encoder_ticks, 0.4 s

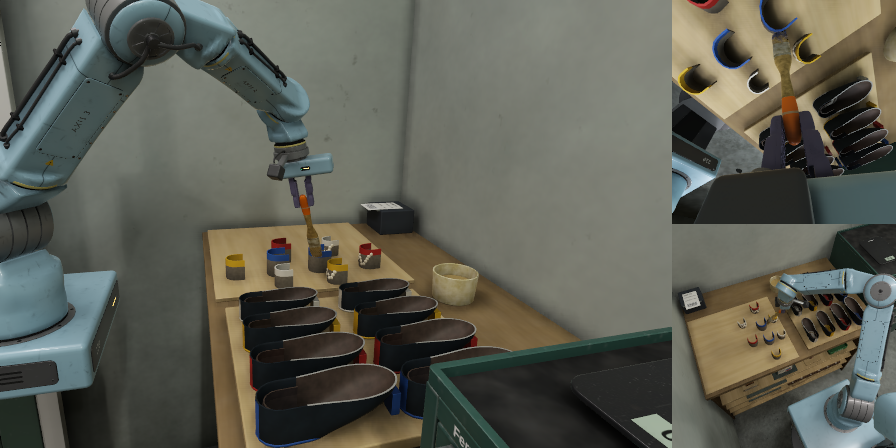R joints 38 41 70 106 -70 68 -38, 558 69 199, 18 1 -98, 93 -33 17, 16. Torso joints 468. Camera 357 -820 416, 29 92 -28, 96 -29 3
2484,2510,2848,3255,1255,2819,1617,16,468

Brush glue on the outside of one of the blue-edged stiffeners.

2419,2494,2805,3295,1267,2795,1940,0,467
